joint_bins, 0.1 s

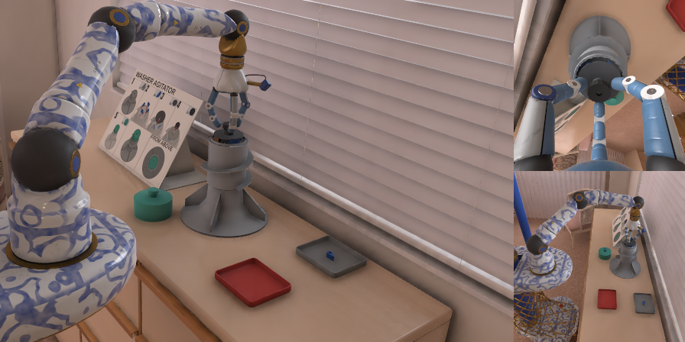R joints -47 54 -58 62 44 84 172, 602 207 270, 1 0 -100, -99 -11 -1, 41, tips 0 -28 147, 25 14 146, -24 14 147. Torso joints 534. Base. Camera -245 -929 741, 59 71 -39, 78 -62 7

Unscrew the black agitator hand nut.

128 128 128 128 128 128 130 61 128 130 128 125 126 128 130 127 128 128 128 128 128
